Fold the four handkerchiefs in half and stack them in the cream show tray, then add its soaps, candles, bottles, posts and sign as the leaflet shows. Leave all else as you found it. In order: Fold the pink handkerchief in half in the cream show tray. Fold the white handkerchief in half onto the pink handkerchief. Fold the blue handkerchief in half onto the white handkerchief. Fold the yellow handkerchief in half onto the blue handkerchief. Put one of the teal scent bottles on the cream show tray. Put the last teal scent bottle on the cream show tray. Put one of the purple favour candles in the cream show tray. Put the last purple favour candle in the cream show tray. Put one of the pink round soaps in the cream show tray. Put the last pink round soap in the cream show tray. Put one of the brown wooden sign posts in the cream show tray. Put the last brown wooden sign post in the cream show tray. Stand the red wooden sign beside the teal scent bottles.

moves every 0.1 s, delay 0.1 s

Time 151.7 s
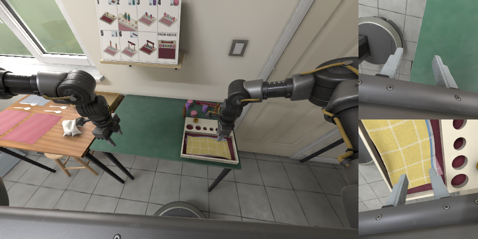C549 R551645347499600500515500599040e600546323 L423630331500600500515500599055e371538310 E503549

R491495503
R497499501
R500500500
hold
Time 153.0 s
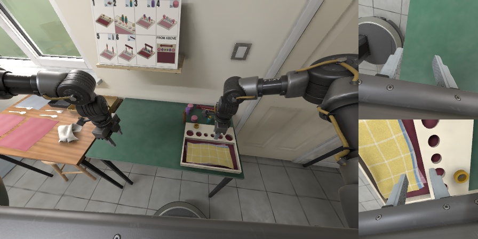C549 R549644348499600500515500599040e598545327 L423630331500600500515500599055e371538314 E503549

B563500500
B560500500
B554500500
B545500500
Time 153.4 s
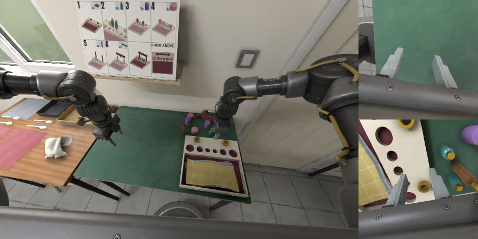C549 R549644348499600500515500599040e598545326 L423630331500600500515500599055e371537312 E503549

B534500500
B521500500
hold
hold
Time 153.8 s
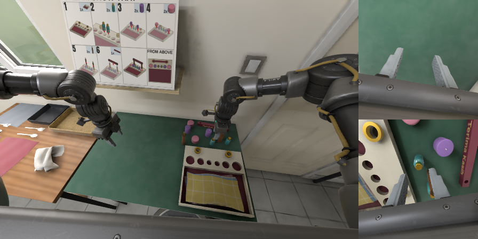C549 R549644348499600500515501599040e598545323 L423630331500600499515501599055e371537309 E503549

hold
hold
hold
R500505502
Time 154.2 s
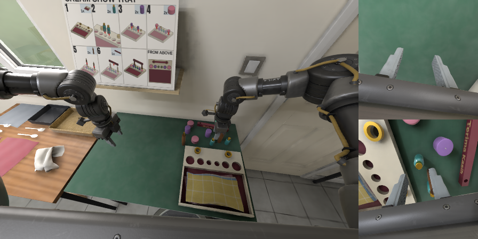C549 R549644348499600500515500599040e598545325 L423630331500600500515500599055e371538311 E503549

R500509500
R499513499
R499516500
R500519500
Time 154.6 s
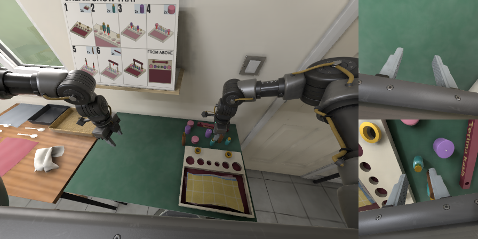C549 R549647348499600500515500599040e597548325 L423630331500600500515500599055e371538310 E503549

R500520501500500499500
R500521500
R500521500
R500520500
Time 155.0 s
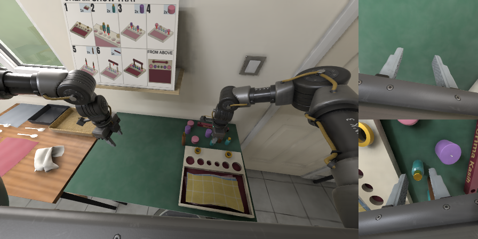C549 R549657348500600500515500599040e595556326 L423630331500600500515500599055e371538310 E503549

R500518500
R500515500
R500511500
R500506499
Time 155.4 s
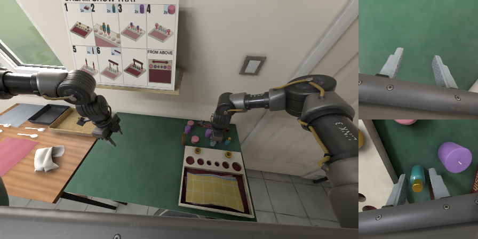C549 R549664348500600500515500599040e594561326 L423630331500600500515500599055e371538310 E503549

hold
hold
hold
R500500500500500500460
hold
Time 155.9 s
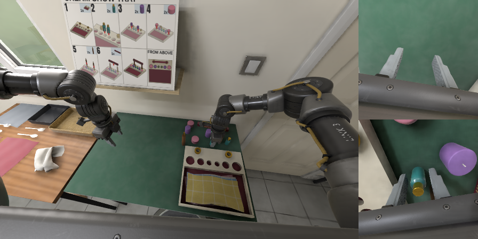C549 R549665348500600500515500599040e594561326 L423630331500600500515500599055e371538310 E503549

R500500500
hold
hold
hold
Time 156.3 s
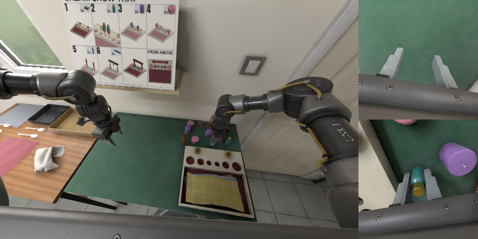C549 R549665348500600500515500599024e594561326 L423630331500600500515500599055e371538310 E503549

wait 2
R500495500e500493500
R500490500
R500486500
R500485499
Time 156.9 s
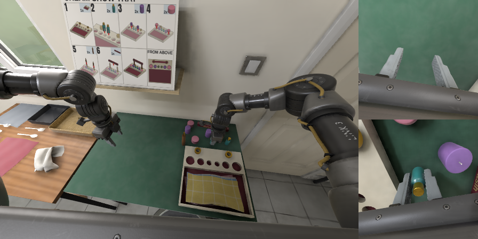C549 R549662348500600500515500599024e594559326 L423630331500600500515500599055e371538310 E503549

R500484499
R499484497
R497485489
R495486483
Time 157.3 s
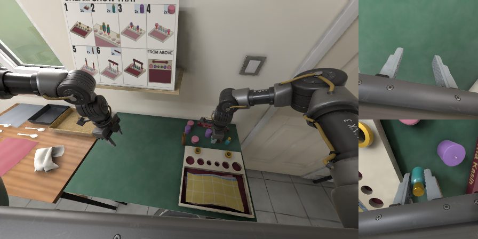C549 R548655346500600500515500599024e596554325 L423630331500600500515500599055e371538310 E503549

R493491479
R492496478
R492499477
R492500476e498499501
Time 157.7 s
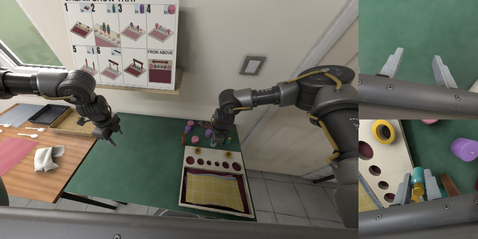C549 R545652337500600500515500599024e596553325 L423630331500600500515500599055e371538310 E503549

R492500476e497500501
R493500477e496500502
R493500477
R493500478
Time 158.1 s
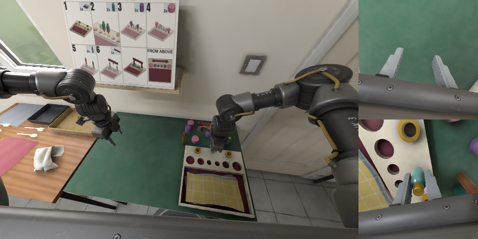C549 R542653327500600500515500599024e594553326 L423630331500600500515500599055e371538310 E503549

R494503479
R494501483
R495504485
R496506487
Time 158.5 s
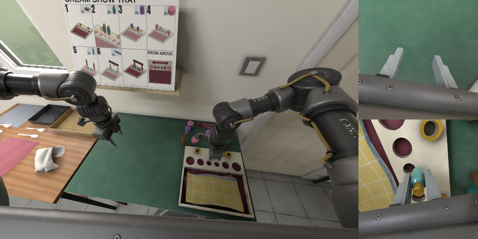C549 R539654319500600500515500599024e592556327 L423630331500600500515500599055e371538310 E503549

R497508489
R498508492
hold
hold
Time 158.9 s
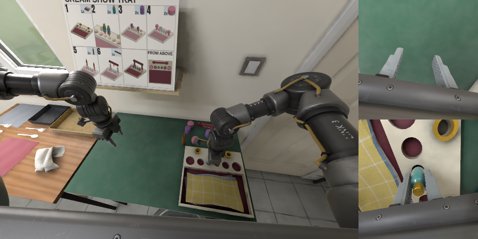C549 R538657316500600500515500599024e590559327 L423630331500600500515500599055e371538310 E503549

hold
R500500499
R500501499
R500502499
R500503499
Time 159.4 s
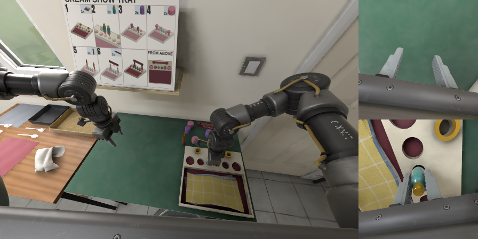C549 R538657316500600500515500599024e590559327 L423630331500600500515500599055e371538310 E503549

R500504500
R500505500
R500505500
R500505500
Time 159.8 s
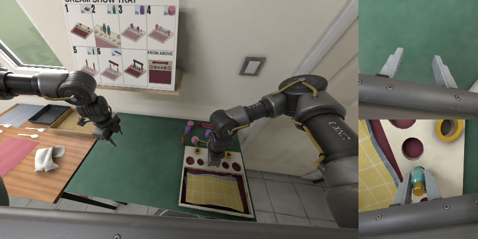C549 R538660316500600500515500599024e590561327 L423630331500600500515500599055e371538310 E503549

hold
hold
hold
R500502499
R500504500
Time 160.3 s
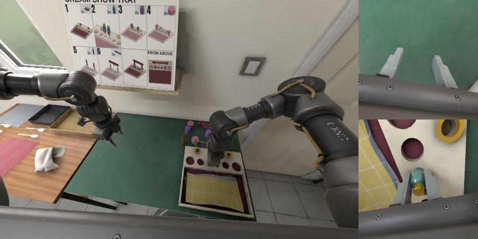C549 R538661316500600500515500599024e590562327 L423630331500600500515500599055e371538310 E503549

R500504500
R500503500
R500503500
R500504500
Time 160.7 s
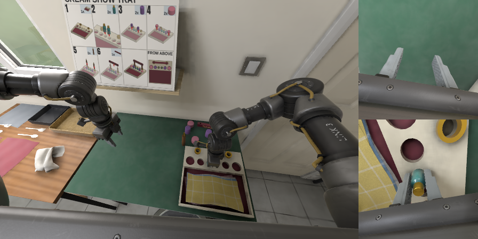C549 R538662316500600500515500599024e590563327 L423630331500600500515500599055e371538310 E503549

hold
hold
R500502500
R500500500
R500499500
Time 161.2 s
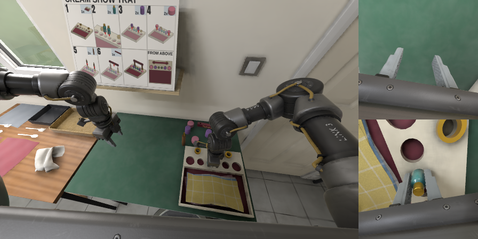C549 R538662316500600500515500599024e590563327 L423630331500600500515500599055e371538310 E503549

R500498500e499495501
hold
R500499499
hold
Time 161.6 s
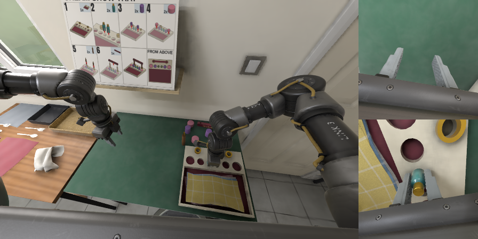C549 R538660316500600500515500599024e590561327 L423629331500600500515500599055e371537310 E503549

hold
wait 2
R500497500
R500494500
R500492500
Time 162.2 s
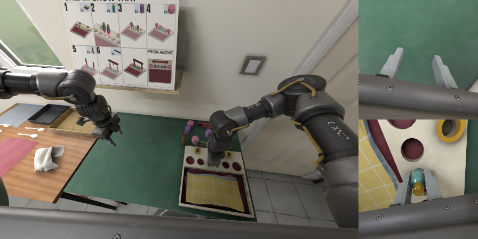C549 R538659316500600500515500599024e590560327 L423629331500600500515500599055e371537310 E503549

R500492499
hold
hold
R500502501
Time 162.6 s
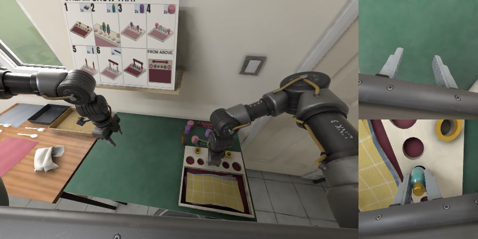C549 R538657316500600500515500599024e590558327 L423629331500600500515500599055e371537310 E503549

R500504501
R500506500
R500506499
R500505499
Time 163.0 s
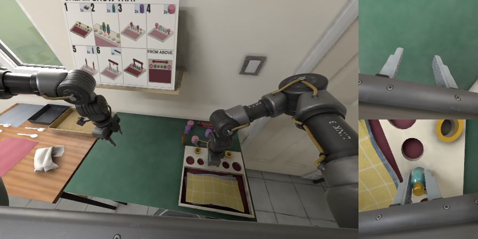C549 R538659316500600500515500599024e590559327 L423629331500600500515500599055e371537310 E503549

R500504500
R500504500
hold
hold
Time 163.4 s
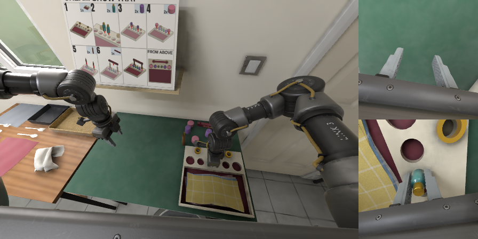C549 R538661316500600500515500599024e590561327 L423629331500600500515500599055e371537310 E503549

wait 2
R500503500
R500505500
R500507500
R500509500
hold
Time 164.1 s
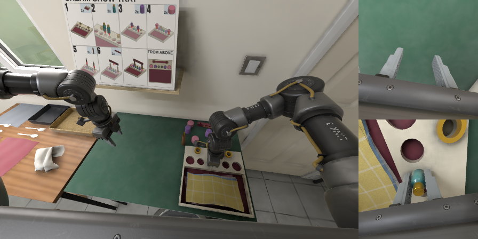C549 R538661316501600500515500599024e590562328 L423629331500600500515500599055e371538311 E503549

hold
R501507500
R501505499
R501503499
R500501500
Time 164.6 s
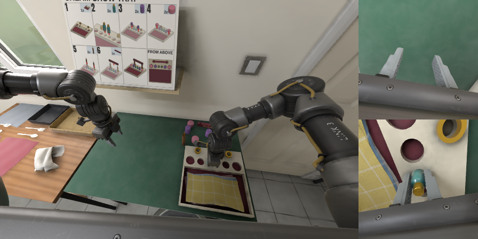C549 R538661316500600500515500599024e590561327 L423629331500600500515500599055e371537310 E503549

hold
hold
R500501500500500500509
hold
hold
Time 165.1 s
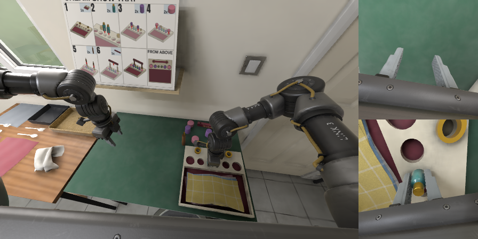C549 R538661316500600500515500599024e590561327 L423629331500600500515500599055e371537310 E503549

hold
R500500499500500500509
R500499499
R500498500
hold
R501498500
